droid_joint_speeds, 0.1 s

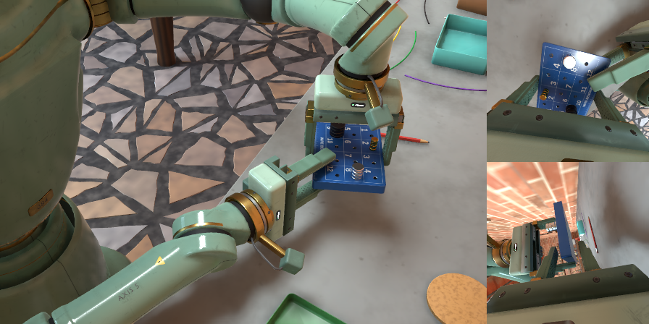R joints 79 16 -68 89 -109 12 -108, 635 139 102, 38 92 0, 0 0 -100, 40. L joints 111 26 -72 70 136 -138 28, 654 184 106, 1 0 -100, -92 -39 -1, 100. Torso joints 138. Camera 807 -403 646, -35 63 -69, 88 48 -1

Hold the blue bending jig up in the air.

[0.01, 0.00, 0.00, -0.01, 0.02, 0.00, -0.01, 0.63, 0.00, 0.00, 0.00, 0.00, 0.00, 0.00, 0.00, 0.19, 0.000]
